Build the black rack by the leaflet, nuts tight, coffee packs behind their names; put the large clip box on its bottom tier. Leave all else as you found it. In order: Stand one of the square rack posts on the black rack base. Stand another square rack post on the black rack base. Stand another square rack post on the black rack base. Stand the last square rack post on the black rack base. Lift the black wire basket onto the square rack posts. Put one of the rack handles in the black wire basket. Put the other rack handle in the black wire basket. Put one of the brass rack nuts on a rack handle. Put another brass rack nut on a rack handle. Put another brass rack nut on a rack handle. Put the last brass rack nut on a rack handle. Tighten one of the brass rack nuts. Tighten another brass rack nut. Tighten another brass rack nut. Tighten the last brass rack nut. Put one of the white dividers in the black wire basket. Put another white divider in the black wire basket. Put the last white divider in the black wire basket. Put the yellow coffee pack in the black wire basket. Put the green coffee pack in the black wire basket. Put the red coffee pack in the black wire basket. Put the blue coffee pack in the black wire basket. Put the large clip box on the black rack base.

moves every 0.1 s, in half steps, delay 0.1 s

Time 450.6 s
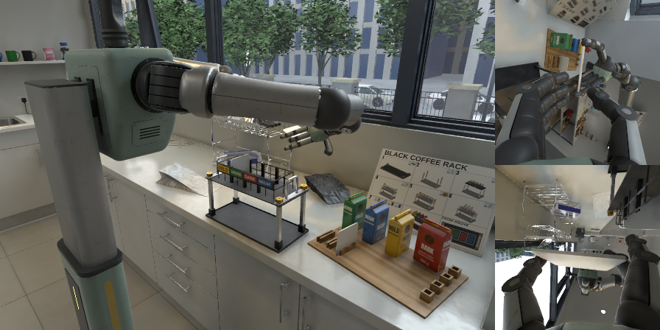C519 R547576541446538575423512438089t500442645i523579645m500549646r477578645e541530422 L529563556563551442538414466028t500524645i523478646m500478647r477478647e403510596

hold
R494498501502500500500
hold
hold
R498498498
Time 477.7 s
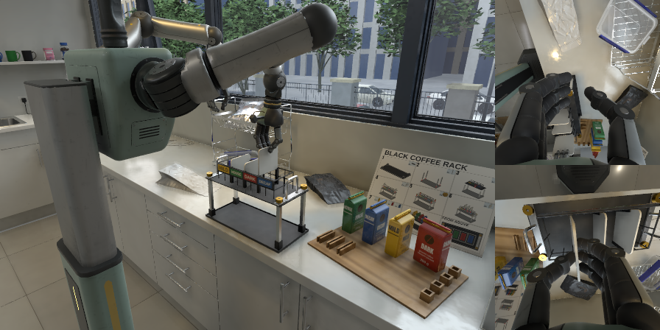C519 R515580515492600504428491569000t500490644i523506647m500506647r477506647e536487442 L466559606500600500583500556021t500520645i523482646m500482647r477482647e394473586

hold
hold
R497512494502500500500
R497526494504500500500
R499534494506500499500
R499538494e506518499
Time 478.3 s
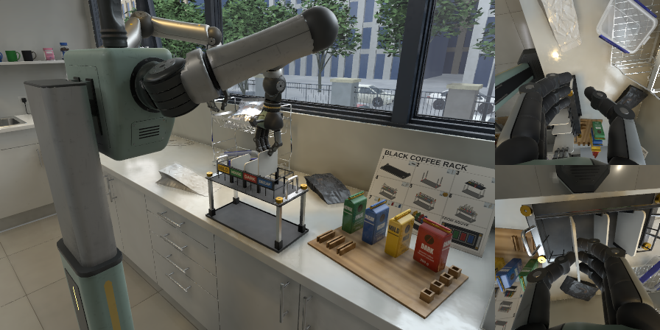C519 R515583514492600505428490569000t500490644i523506647m500506647r477506647e537489441 L466559606500600500583500556021t500520645i523482646m500482647r477482647e394473586

R499542494e505518508
R498544498e506522513
R498536500
R498526498t500508497i500495498m500495498r500495498
Rt500503499i500498499m500498499r500498499
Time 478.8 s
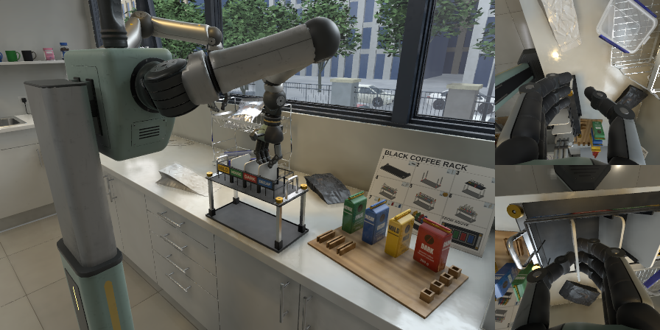C519 R515595514492599507428489569000t500490644i523506646m500506647r477506647e538495442 L466559606500600500583500556021t500520645i523482646m500482647r477482647e394473586

R498500498t500499500i500501500m500501500r500501500
hold
Rt500499500i500501500m500501500r500501500
R498500498t500499500i500501500m500501500r500501500
R498500498t500497500i500503500m500503500r500503500
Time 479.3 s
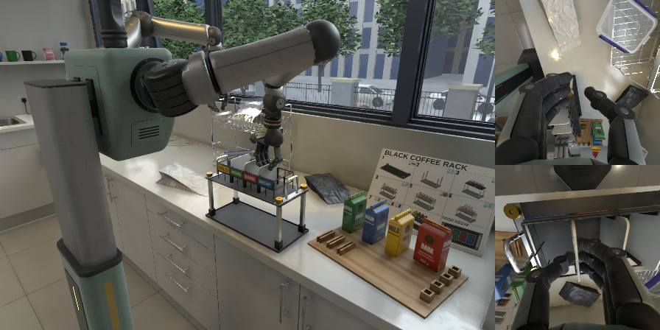C519 R515597514492599507428489569003t500488645i523508647m500508647r477508647e539496442 L466559606500600500583500556021t500520645i523482646m500482647r477482647e394473586

Rt500492500i500508500m500508500r500508500
Rt500491500i500509500m500509500r500510500
Rt500494500r500508500
Rt500498500
Ri500502500m500502500
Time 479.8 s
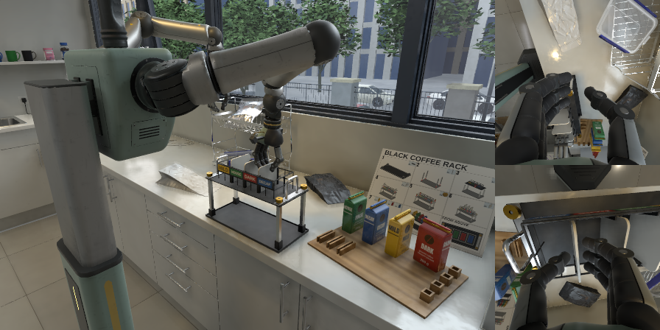C519 R515597514492599507428489569019t500480645i523517647m500517647r477517647e539496442 L466559606500600500583500556021t500520645i523482646m500482647r477482647e394473586

R498496498
R498480498
R498464498
R498452498
R498446498
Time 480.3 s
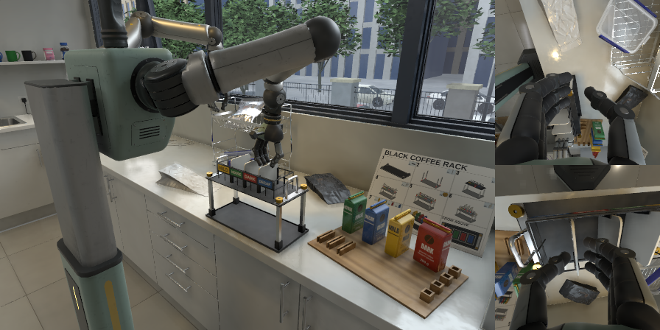C519 R515592514492599508428489569020t500480645i523518647m500518647r477518647e538494441 L466559606500600500583500556021t500520645i523482646m500482647r477482647e394473586

R498452498
R498462498e494478497
R498478500
hold
hold
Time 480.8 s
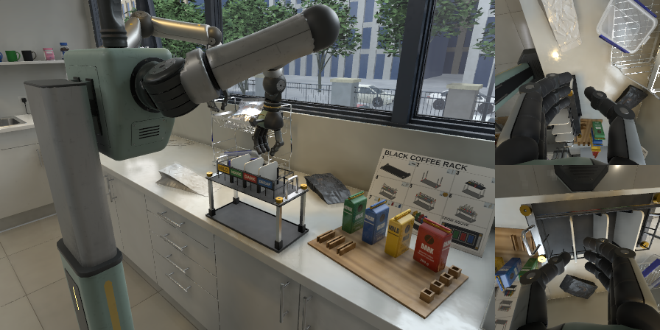C519 R515582514492599508428489569020t500480645i523518647m500518647r477518647e537488439 L466559606500600500583500556021t500520645i523482646m500482647r477482647e394473586

hold
B500499501
B499492506
B499478515
B498464526
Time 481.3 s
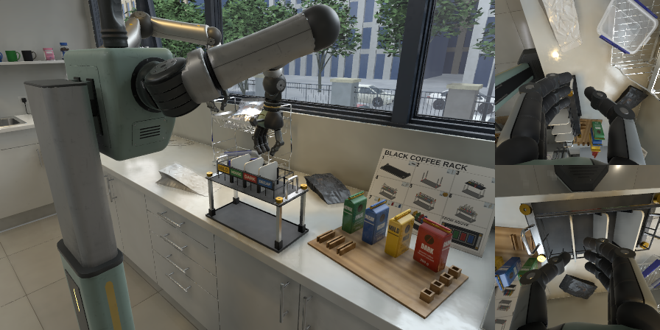C519 R515582514492599507427489568020t500480645i523518647m500518647r477518647e538488439 L465560606501600500582500557021t500520645i523482646m500482647r477482647e394473585

B498453533
B498447537
B498447536
B497454532
B498466525
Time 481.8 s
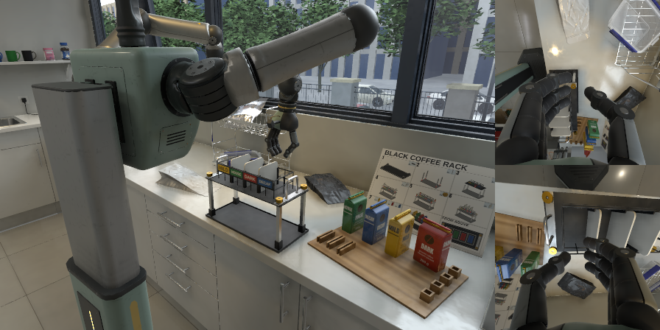C519 R528582508491599507419488558020t500480645i523518647m500518647r477518647e557488438 L467559592500600501574500567021t500520645i523482646m500482647r477482647e396473565

B499480516
hold
hold
hold
hold
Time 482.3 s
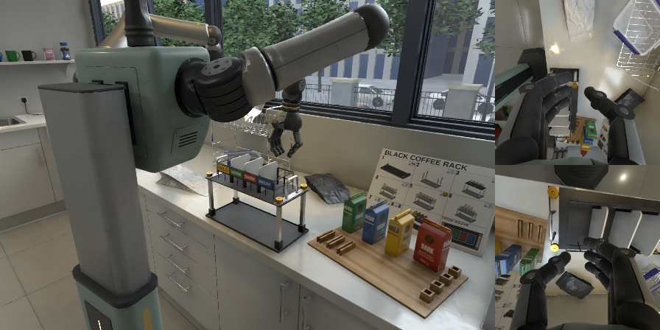C519 R529582509491599506417489555020t500480645i523518647m500518647r477518647e564488439 L464560591501600500571500570021t500520645i523482646m500482647r477482647e397473558

hold
R505500493
hold
hold
hold
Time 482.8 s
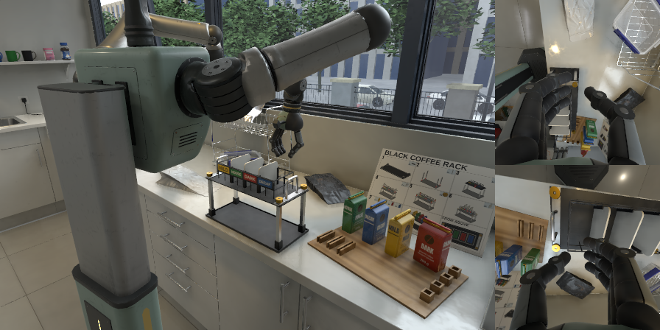C519 R530582508491599506417489555020t500480645i523518647m500518647r477518647e564488438 L466559590500600500572500570021t500520645i523482646m500482647r477482647e397473558

hold
R511504493500508500500t500497501i500503500m500503500r500502500
R528510485498518500500t500494501i500507500m500506500r500506500
R544514479498526500500t500490500i500510500m500510500r500509499
R554518478498532500500t500488500i500511500m500511500r500511500
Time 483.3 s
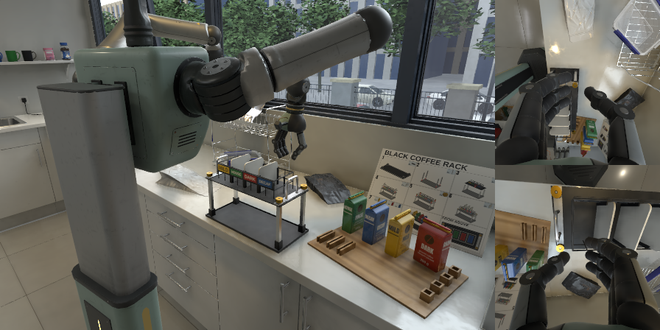C519 R534584507491599506422489562026t500477645i523522647m500521647r477521647e565490437 L465559590500600500571500570021t500520645i523482646m500482647r477482647e397473558

R558520475496536500500t500488500i500512500m500512500r500512500
R558520475496536498500t500487500i500512500m500512500r500512500
R560520475496536498500t500487500i500512500m500512500r500512500e507514477
R558520475496538500500t500487500i500512500m500512500r500513500e506512479
R558518477496538498500t500487500i500512500m500512500r500513500
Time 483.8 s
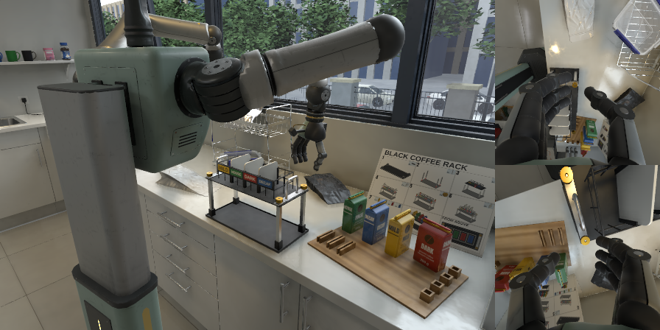C519 R549589501493600505445492583056t500463645i523537647m500536647r477536647e568495428 L465560590500600500571500570021t500520645i523482646m500482647r477482647e397473558

R560520475496536498500t500487500i500512500m500512500r500513500
R558520475498536498500t500487500i500512500m500512500r500512500
R558520475498536498500t500487500i500512500m500512500r500512500
R558520477496536500500t500490499i500509499m500510499
R560520477496536500500
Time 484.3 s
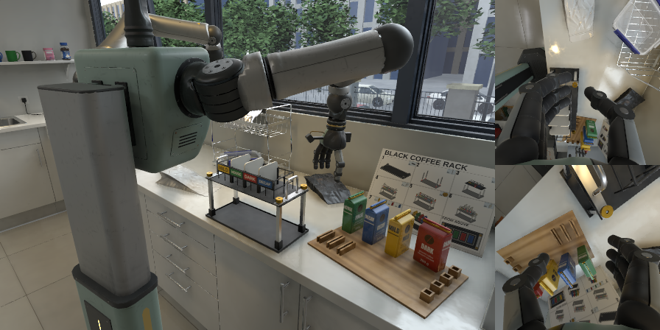C519 R568596494494600504480495598095t500443646i523556647m500556647r477556647e570500422 L465559590500600500571500570021t500520645i523482646m500482647r477482647e397473558

R558520475498536498500e502510498
R558518475498538498500m500501500
R558516477498536498500i500501500
R558520477498536498500
R558520477498536498500
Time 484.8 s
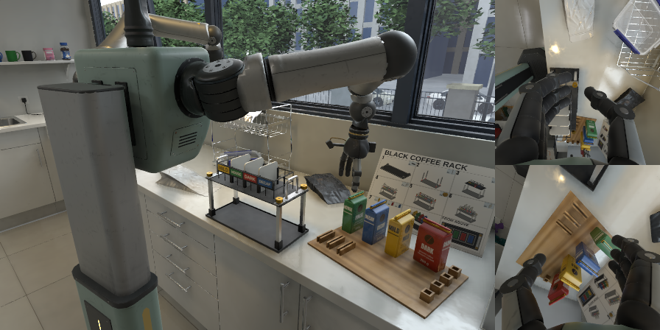C519 R585602488495600503516498599103t500439645i523560646m500560646r477559647e571503419 L465559590500600500571500570021t500520645i523482646m500482647r477482647e397473558

R558520477498536496500
R558520475498536496500
R558518477500536498500
R558518477500536498500e502512514
R558518475498538498500e500510522
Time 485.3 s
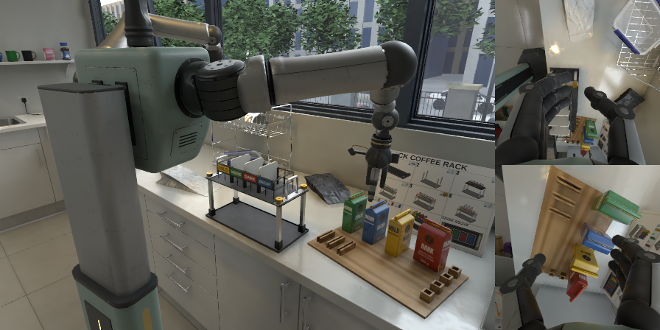C519 R602608482497600502549499587104t500439645i523560646m500560647r477559647e572508419 L465559590500600500571500570021t500520645i523482646m500482647r477482647e397473558

R556518478498536498500
R558520477498536496500
R556518478498534496500
R552516478498532498500
R540512483500528498500
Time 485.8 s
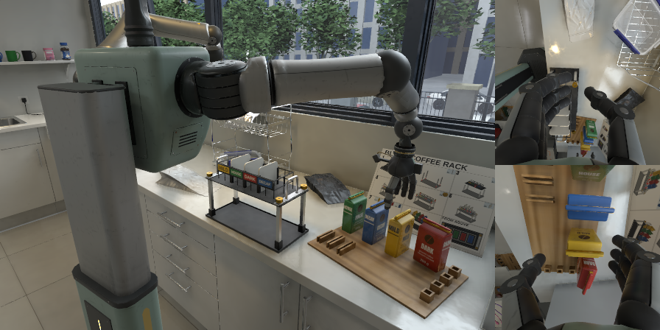C519 R618614476499600500575501566104t500439645i523560646m500560647r477559647e572512424 L465559590500600500571500570021t500520645i523482646m500482647r477482647e397473558

R525508489500518498500
R511504493
R500500498500502498500
hold
hold
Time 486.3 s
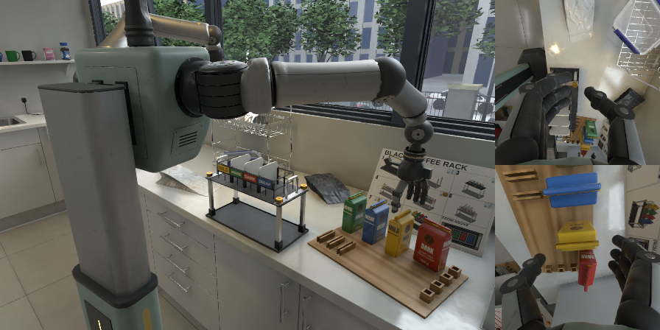C519 R624616474499600500583501556104t500439645i523560646m500560647r477559647e572516428 L465559590500600500571500570021t500520645i523482646m500482647r477482647e397473558

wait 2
R496496500
hold
R494496499
hold
R496496498
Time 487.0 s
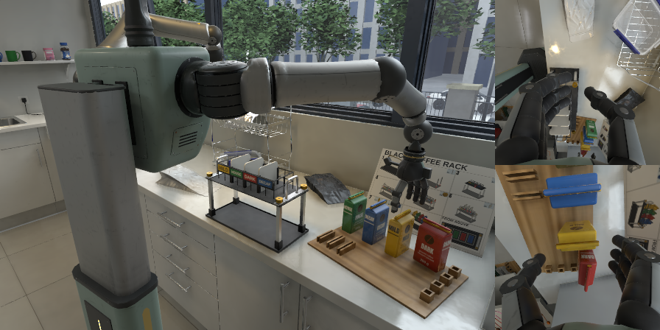C519 R623616474500600500582500557104t500439645i523560646m500560647r477559647e572515427 L465559590500600500571500570021t500520645i523482646m500482647r477482647e397473558

hold
R496506500
R496522500
R498536500502500500500
R498544500
R498546500
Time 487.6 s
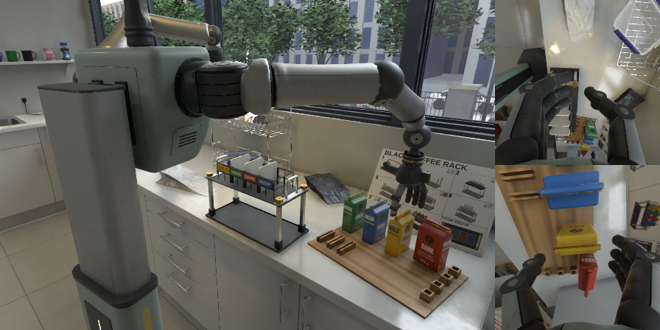C519 R624621475499600501582500557104t500439645i523560646m500560647r477559647e572518429 L465559590500600500571500570021t500520645i523482646m500482647r477482647e397473558

R498544498500498500500
R496538498
R496530498
R496516498
hold
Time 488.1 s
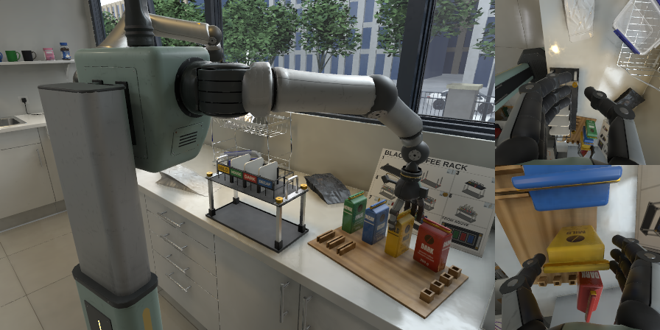C519 R624632475499600501582500557104t500439645i523560646m500560647r477559647e571526433 L465559590500600500571500570021t500520645i523482646m500482647r477482647e397473558

R496498498
hold
Rt500504500i500496500m500496500r500498499
Rt500508500i500492500m500493500r500495499
Rt500511500i500489500m500490500r500491499
Rt500510500i500488500m500489500r500490500
